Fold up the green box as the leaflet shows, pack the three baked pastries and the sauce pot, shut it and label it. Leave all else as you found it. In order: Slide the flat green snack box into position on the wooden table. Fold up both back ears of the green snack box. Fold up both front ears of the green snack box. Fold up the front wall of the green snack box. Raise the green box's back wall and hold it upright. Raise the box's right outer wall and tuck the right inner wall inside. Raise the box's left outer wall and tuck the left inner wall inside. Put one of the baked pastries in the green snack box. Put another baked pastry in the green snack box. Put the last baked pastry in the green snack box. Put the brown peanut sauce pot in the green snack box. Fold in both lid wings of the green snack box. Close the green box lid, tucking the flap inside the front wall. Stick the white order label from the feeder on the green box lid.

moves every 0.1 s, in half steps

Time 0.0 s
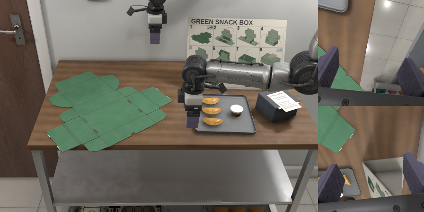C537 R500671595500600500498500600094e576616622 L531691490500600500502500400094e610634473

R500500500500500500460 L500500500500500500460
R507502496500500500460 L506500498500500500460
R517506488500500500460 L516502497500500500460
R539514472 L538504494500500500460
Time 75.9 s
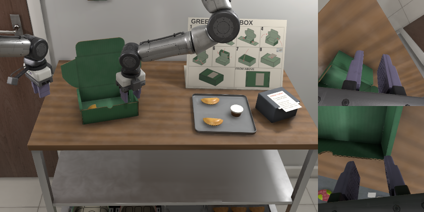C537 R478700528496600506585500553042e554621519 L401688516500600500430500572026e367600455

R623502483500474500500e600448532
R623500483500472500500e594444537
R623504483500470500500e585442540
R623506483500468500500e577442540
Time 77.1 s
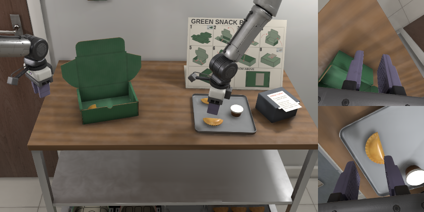C537 R557704517493600502524500597042e594588539 L401688516500600500430500572026e367600455

R571504489500478500500
R554504492500484500500
R538502494500490498500
R522502498500492500500
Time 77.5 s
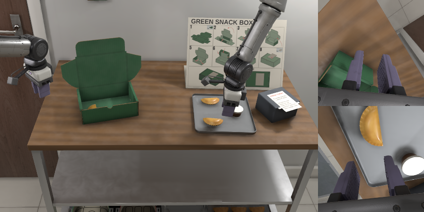C537 R567705516493600501514500599042e596584539 L401688516500600500430500572026e367600455

R510500499500496500500
hold
hold
hold
R490508503500500500511
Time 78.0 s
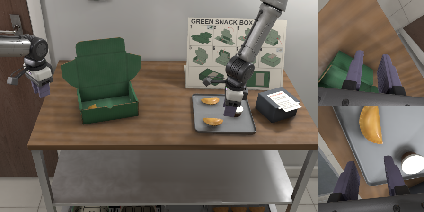C537 R569705516493600501512500599042e596584539 L401688516500600500430500572026e367600455

R479516506
R463528512
R455538515
R457542514
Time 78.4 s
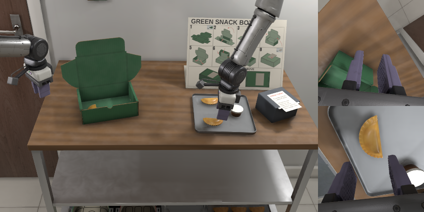C537 R563709517493600501512500599053e593590539 L401688516500600500430500572026e367600455

R467542511e474542503
R483540506e476536500
R490536503e478530496
R496526498
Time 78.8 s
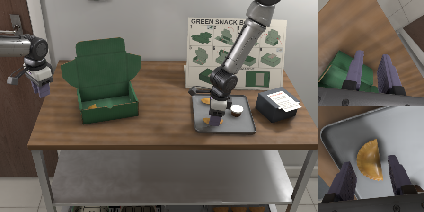C537 R557719519493600501512500599053e587598539 L401688516500600500430500572026e367600455

R500518500
R500510502
hold
hold
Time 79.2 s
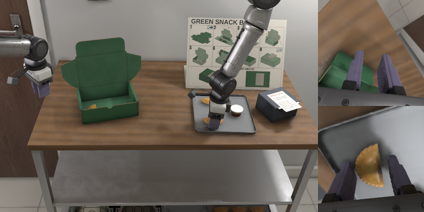C537 R557721520493600501512500599053e586600538 L401688516500600500430500572026e367600455

hold
R500498500500500500476
hold
hold
hold
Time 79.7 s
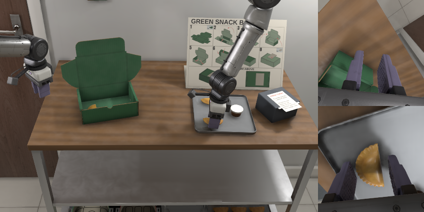C537 R557721520493600501512500599051e586600538 L401688516500600500430500572026e367600455

hold
hold
hold
hold
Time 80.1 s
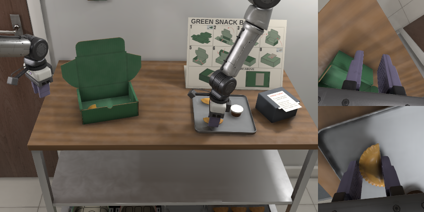C537 R557721520493600501512500599033e586600538 L401688516500600500430500572026e367600455

hold
hold
hold
R500488500
R500470500500502500500
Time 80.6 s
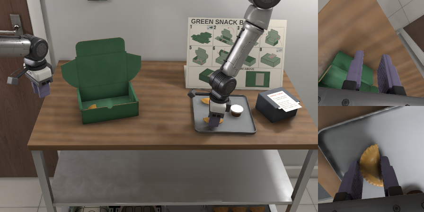C537 R557720520493600501512500599031e586599538 L401688516500600500430500572026e367600455

R496452500500504500500
R482442504500508500500
R463448508500516500500
R443462512500526500500
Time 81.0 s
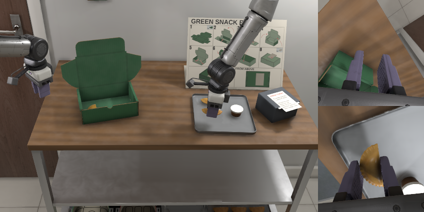C537 R554710520493600501516500599031e591592541 L401688516500600500430500572026e367600455

R417476517500536500500
R400484520500544500500
R390486523500548502500e472538481
R390486523500548502500e465542477
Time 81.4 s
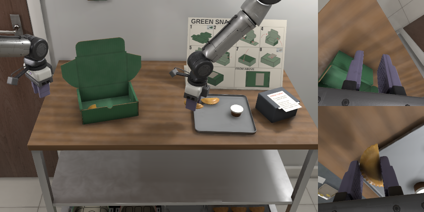C537 R533705524494600503547500588031e588597538 L401688516500600500430500572026e367600455

R392486525500550500500e459544470
R392486523500550500500
R392486521500548500500
R392488521500546500500
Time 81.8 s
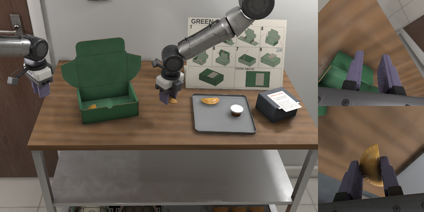C537 R510702529495600505576500565031e578607530 L401688516500600500430500572026e367600455

R392490523502542500500
R390494523502540500500e418552464
R390498521500538500500e410552469
R390500521500536500500e404548470
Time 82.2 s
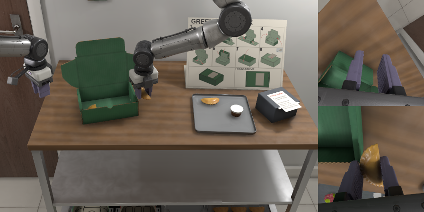C537 R487701534497600507592500539031e560618522 L401688516500600500430500572026e367600455

R392500521500534502500e401544472
R394500521500532502500e399536476
R405500518500530500500e406528482
R415500517500526500500
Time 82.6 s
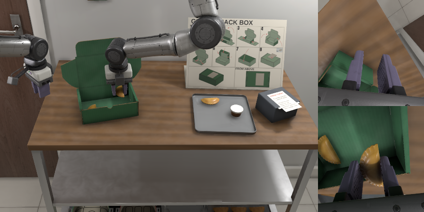C537 R467701538498600507598500519031e539626517 L401688516500600500430500572026e367600455

R433500515500520500500
R449500509500516500500
R466500505500512500500
R480500504
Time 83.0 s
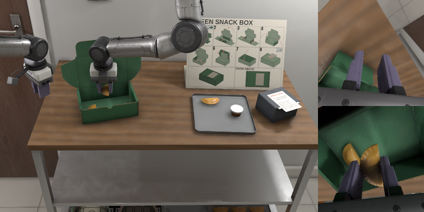C537 R453701541500600507600500503031e527628515 L401688516500600500430500572026e367600455

R492500503500502500500
hold
hold
hold
hold
